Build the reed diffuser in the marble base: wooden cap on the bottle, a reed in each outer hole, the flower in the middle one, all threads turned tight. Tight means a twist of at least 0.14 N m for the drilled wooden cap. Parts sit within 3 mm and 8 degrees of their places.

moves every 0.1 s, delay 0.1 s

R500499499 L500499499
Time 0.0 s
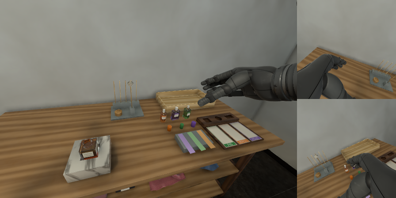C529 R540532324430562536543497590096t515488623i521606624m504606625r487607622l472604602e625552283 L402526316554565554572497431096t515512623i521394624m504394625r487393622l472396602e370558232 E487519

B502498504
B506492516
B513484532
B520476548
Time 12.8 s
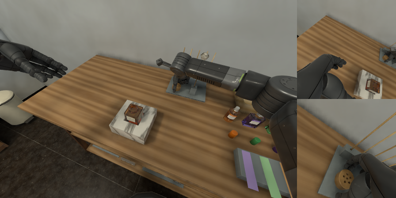C546 R543609383500600500547500588064t515507624i523586626m506586625r490540566l479539560e590555306 L435548323576564493522464409096t515512623i521394624m504394625r487393622l472396602e372562254 E496536

Rt500512500i500489500m500488500
Rt500511500i500489500m500490500
Rt500503500i500495500
Ri500498499m500498499
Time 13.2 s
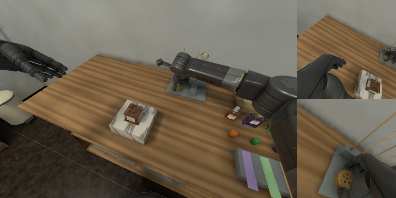C546 R543609383500600500547500588042t515517625i524574626m506574626r490540566l479539560e590555306 L435548323576564493522464409096t515512623i521394624m504394625r487393622l472396602e372562254 E496536

Rt501511498i500496499m500495498r500500498l500500498
Rt501520496i499492498m500492497r500500497
R500494499t501522495i499491498m500491497r500500497l501500497
R500486499t501522495i499488498m500488497r500500497
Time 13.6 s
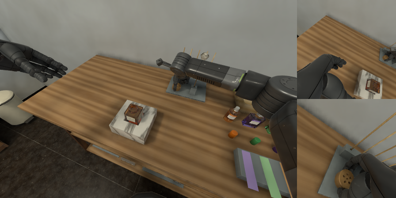C546 R543609383500600500547500588040t515519624i524574625m506574625r490540564l479539557e590555306 L435549323576564493522464409096t515512623i521394624m504394625r487393622l472396602e372562254 E496536

R496476497500499500500r500500497l501501497
R489470493500497500500r500500497
R478466488500495500500r500500497l500500498e493482502
R468466483500493500500i498490498r500500497l500500498e488480504
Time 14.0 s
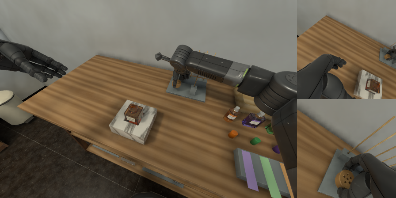C546 R539599380500600500545500590039t515519624i524572625m506574625r490540560l479540554e589550306 L435548323576564493522464409096t515512623i521394624m504394625r487393622l472396602e372562254 E496536

R461467478500491500500
R461471474500489500500
R465474470500486500500t502522495r500501498l500501498
R471480468500483500500
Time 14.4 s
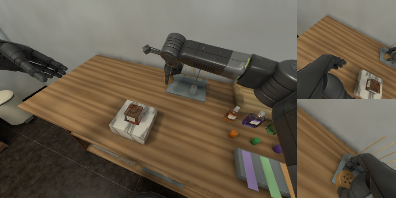C546 R526588373500600500534500594040t515519624i524573625m506574625r490540558l479540553e586545307 L435549323576564493522464409096t515512623i521394624m504394625r487393622l472396602e372562254 E496536

R474484466500481500500
R476487465499480500500r499501499l500501499
R475488464499479500500e505493497
R475489464500479500500e502493498
